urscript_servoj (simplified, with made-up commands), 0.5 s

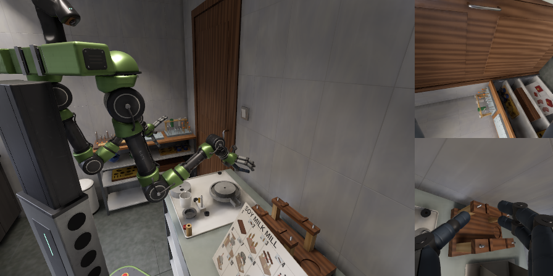R joints 31 5 115 -2 -86 61, 498 -574 294, 27 -85 -44, -39 -52 76, 37, tips 0 -28 145, 12 27 147, -12 27 146. L joints -18 6 127 -2 -101 -2, 599 58 371, 90 -28 -33, -30 14 -94, 126, tips 0 103 127, 12 -102 129, -12 -102 129. Torso joints 738. Base. Camera -381 -786 805, 83 43 -36, 46 -89 -1
right: servoj([0.5450, 0.0804, 2.0157, -0.0346, -1.4996, 1.0715])
right: rq_move(180)
right: set_thumb([0.000, -0.028, 0.145])
right: set_index([0.012, 0.027, 0.147])
right: set_middle([-0.012, 0.027, 0.146])
left: servoj([-0.3115, 0.0965, 2.2095, -0.0295, -1.7651, -0.0310])
left: rq_move(0)
left: set_thumb([0.000, 0.103, 0.127])
left: set_index([0.012, -0.102, 0.129])
left: set_middle([-0.012, -0.102, 0.129])
set_torso([0.738])
set_base([0.000, 0.000, 0.0000])

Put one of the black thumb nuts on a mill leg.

right: servoj([0.4819, 0.0374, 2.0455, -0.0675, -1.4958, 0.4691])
right: set_index([0.012, 0.027, 0.146])
set_base([0.000, 0.000, -0.0005])
